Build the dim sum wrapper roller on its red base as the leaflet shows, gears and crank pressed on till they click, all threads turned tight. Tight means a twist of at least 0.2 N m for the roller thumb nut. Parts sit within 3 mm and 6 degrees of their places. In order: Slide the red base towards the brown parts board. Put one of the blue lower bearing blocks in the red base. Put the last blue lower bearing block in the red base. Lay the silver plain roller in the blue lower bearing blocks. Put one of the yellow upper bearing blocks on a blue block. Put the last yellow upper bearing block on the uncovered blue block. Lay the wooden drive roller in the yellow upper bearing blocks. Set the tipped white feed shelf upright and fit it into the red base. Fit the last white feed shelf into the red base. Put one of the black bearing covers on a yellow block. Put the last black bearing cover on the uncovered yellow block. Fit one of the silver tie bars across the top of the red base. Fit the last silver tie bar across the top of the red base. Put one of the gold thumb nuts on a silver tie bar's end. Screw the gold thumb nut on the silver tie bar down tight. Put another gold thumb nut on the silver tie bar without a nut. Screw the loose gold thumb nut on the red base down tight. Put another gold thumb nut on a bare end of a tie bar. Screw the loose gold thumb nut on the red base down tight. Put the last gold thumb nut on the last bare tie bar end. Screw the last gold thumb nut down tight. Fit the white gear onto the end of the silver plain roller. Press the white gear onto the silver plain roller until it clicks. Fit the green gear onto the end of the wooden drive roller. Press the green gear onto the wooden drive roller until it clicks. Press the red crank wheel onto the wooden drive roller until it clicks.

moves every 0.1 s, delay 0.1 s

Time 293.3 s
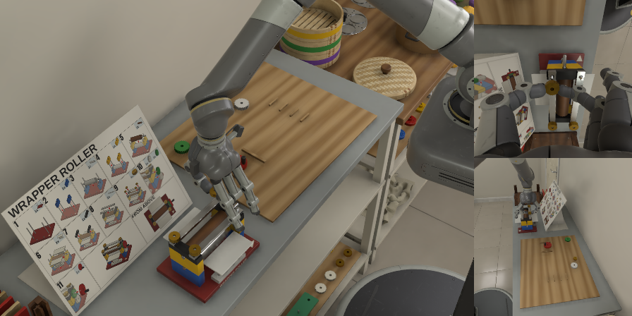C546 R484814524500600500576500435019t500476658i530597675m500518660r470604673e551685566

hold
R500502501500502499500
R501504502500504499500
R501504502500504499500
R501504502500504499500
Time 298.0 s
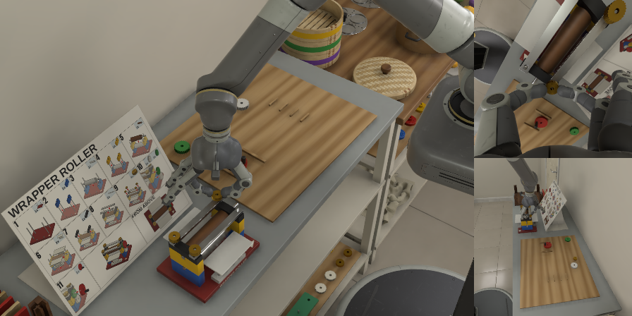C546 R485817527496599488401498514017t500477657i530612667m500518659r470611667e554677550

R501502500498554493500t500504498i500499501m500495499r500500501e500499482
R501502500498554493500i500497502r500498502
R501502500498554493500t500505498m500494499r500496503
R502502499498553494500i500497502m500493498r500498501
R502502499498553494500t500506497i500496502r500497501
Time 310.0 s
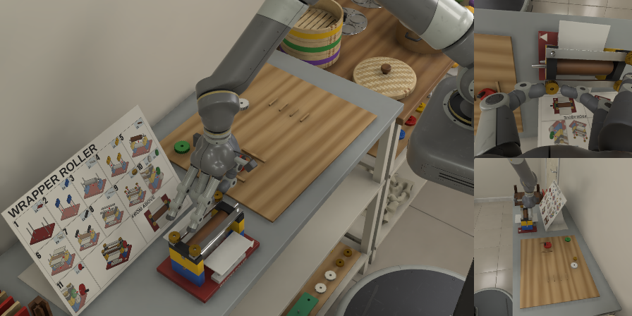C546 R485818526496599489448488415025t500475658i530625657m500523660r470625657e553680561

R500500500502447506500
R501500500502447506500
R501500500502447506500
R500500501502447506500
R500500500502448506500
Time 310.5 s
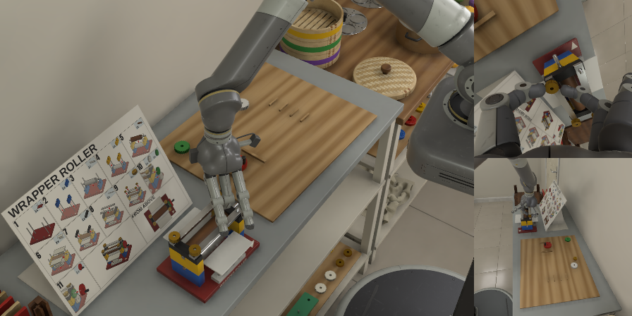C546 R485818526496599489556493417025t500475658i530625657m500523660r470625657e553685573

R500500500502450505500
R501500500501467503500
R500500500500487502500
hold
R500500500
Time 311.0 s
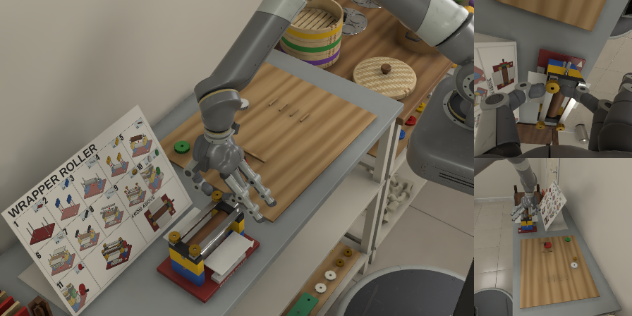C546 R485818526496599488589498455025t500475658i530625657m500523660r470625657e553688577

Rt500503500m500497500
R500500500500502499500t500505500m500495500
R501500500500503499500m500495500
R501500500500503500500t500499500m500495500
R501500500500504500500t500500499m500498499
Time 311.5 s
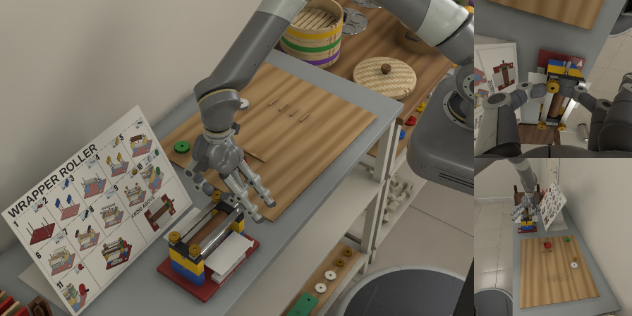C546 R485817526496599488588498452019t500477658i530625657m500520660r470625657e553688577

R501501500500519498500t500502498i500497502m500495497r500497503
R500501500499538495500i500496504m500497498r500495504
R499500500498549494500t500504498i500494505m500496498r500495504
R500500500498553494500t500504499i500493506r500496503
R500500500498554494500i500495504r500494504
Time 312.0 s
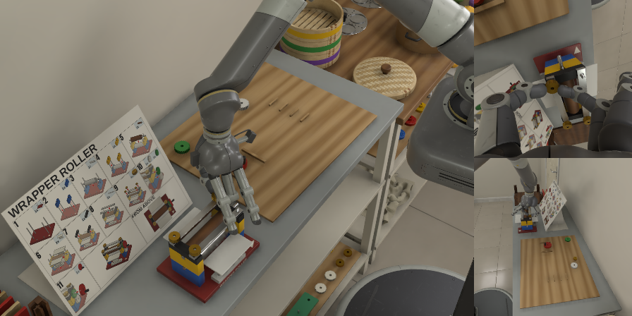C546 R485818526496599489545491411018t500477657i530620661m500518659r470620661e553685573

R500500499498554494500i500496503r500494504
R500501499498553494500
R500501499498553494500e500494486
R500501499498553494500i500498501r500499501
R500501500498553494500
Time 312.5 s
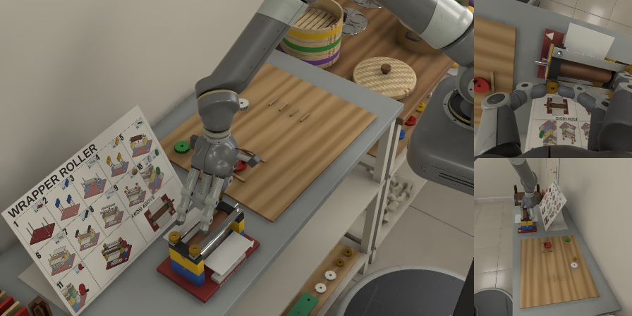C546 R485817527496599489438489423017t500478658i530614665m500518659r470614665e553680562

R500501500498553494500
R500501499498553494500
R500501499498553494500
R500501500498553494500
R500502500498553494500i500499501m500496499r500499501
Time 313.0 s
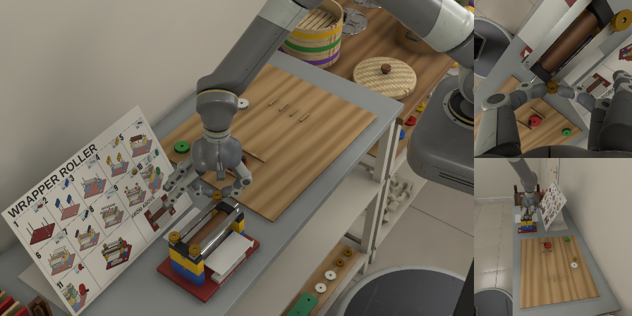C546 R485817527496599489400496503017t500478658i530613666m500518659r470613666e553677553

R501502500498553494500t500504498i500497502m500495499r500497502
R501502500498553494500t500505498i500496503m500494499r500496503
R501502499498553493500t500506497i500495503r500495503
R501502499498553493500i500495503m500493498r500495503
R501502499498553494500t500507497i500495503m500492498r500495503
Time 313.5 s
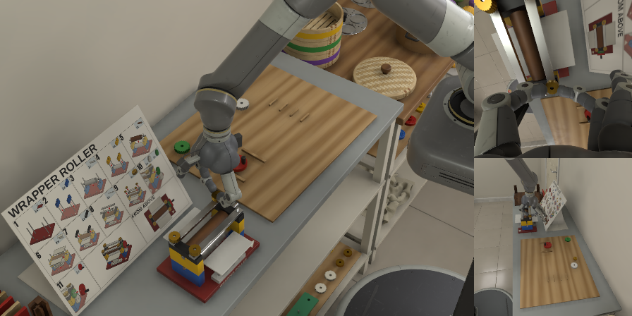C546 R485817527496599489451508587017t500478658i530609669m500518659r470609669e554676542

R501502499498554494500t500507496i500495503m500491497r500495503
R501502499498554494500t500508496i500495503r500494503
R501502499498553493500t500508495i500495503m500490497r500494503
R501502498498553493500t500509495i500495503m500489496r500495503
R501502498498553494500i500495503r500495503
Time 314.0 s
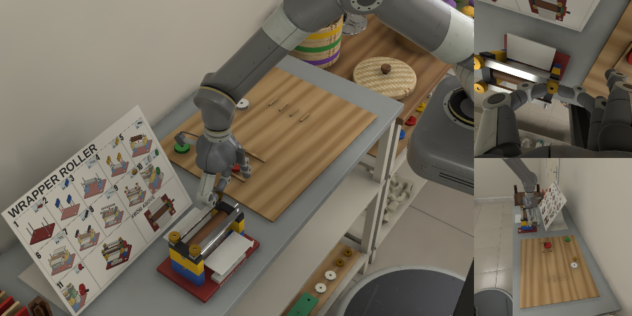C546 R485817527496599489549512586017t500478658i530602673m500518659r470601673e555676530

R501502498498553494500
R500502498498553494500i500497501r500496502
R500502498498553493500
R500502498498553493500e501508479
R500502498498552494500i500498501m500488494r500498501
